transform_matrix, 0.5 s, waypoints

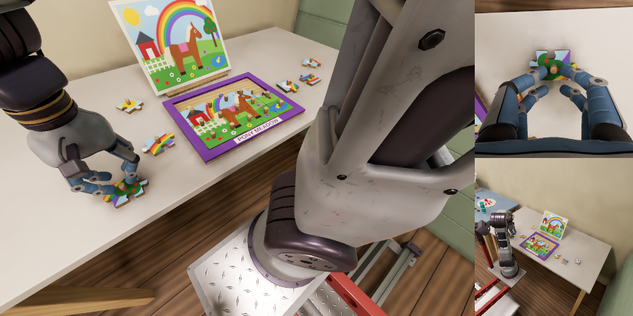R 589 231 33, 0 0 -100, 1 100 0, 19, tips 18 -17 147, 18 17 147, -18 18 146, -18 -17 146. Base. Camera 301 146 328, 49 -36 -79, -59 -81 0
matrix: -1.000 0.006 0.003 0.589 0.006 1.000 -0.003 0.231 -0.003 -0.003 -1.000 0.033; gripper: 0.019; thumb: 0.018 -0.017 0.147; index: 0.018 0.017 0.147; middle: -0.018 0.018 0.146; ring: -0.018 -0.017 0.146
base: 0.000 0.000 0.000

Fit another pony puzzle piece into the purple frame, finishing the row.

matrix: -1.000 0.007 0.007 0.589 0.007 1.000 0.003 0.231 -0.007 0.003 -1.000 0.023; gripper: 0.003; thumb: 0.018 -0.012 0.146; index: 0.018 0.010 0.147; middle: -0.018 0.010 0.146; ring: -0.018 -0.008 0.146
